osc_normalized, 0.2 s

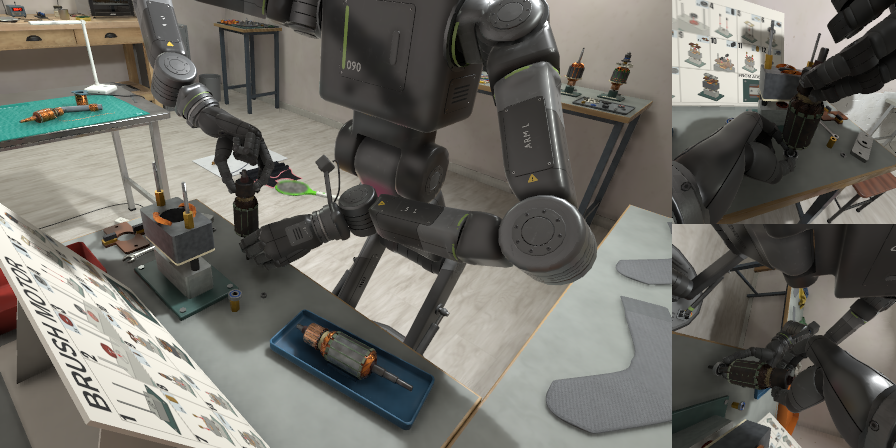R 322 -55 980, 36 59 -73, -83 55 3, 25, tips 15 26 124, 24 66 125, 7 66 125, -10 43 56, -22 42 51. L 320 -41 857, 11 -76 -64, -99 -2 -14, 3, tips 17 -34 124, 19 -61 124, 6 -44 70, -10 -41 62, -22 -40 56. Base. Camera 694 490 1303, -64 -56 -52, -69 72 6

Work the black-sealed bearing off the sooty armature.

[0.000, 0.000, 0.000, 0.000, 0.000, 0.000, 0.80, 0.000, 0.000, 0.000, 0.000, 0.000, 0.000, 0.000, 0.000, 0.000, 0.000, 0.000, 0.000, 0.000, 0.000, 0.000, 0.002, 0.000, 0.000, 0.001, 0.110, 0.007, 1.00, 0.000, 0.000, 0.000, 0.000, 0.000, 0.000, 0.000, 0.000, 0.000, 0.000, 0.000, 0.000, 0.000, 0.000, 0.000, 0.000, 0.000, 0.000]
